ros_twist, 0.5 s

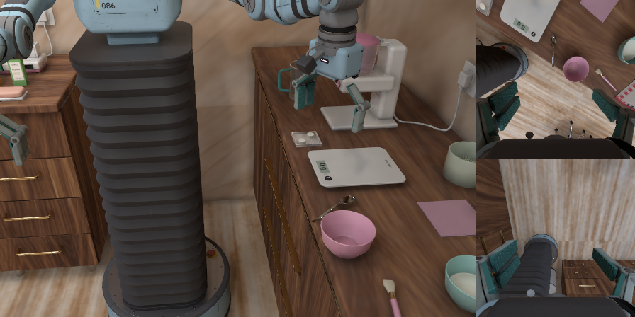R 553 -212 226, 0 0 -100, 0 -100 0, 120. L 525 419 267, -2 3 -100, 84 54 0, 120. Camera 1243 185 640, -84 7 -53, 9 100 -1

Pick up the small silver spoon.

right_twist: {linear: {x: 0.000, y: 0.000, z: -0.096}, angular: {x: 0.00, y: 0.00, z: 0.00}}
right_gripper: {position: 0.120}
left_twist: {linear: {x: 0.000, y: 0.000, z: -0.095}, angular: {x: 0.00, y: 0.00, z: 0.00}}
left_gripper: {position: 0.120}
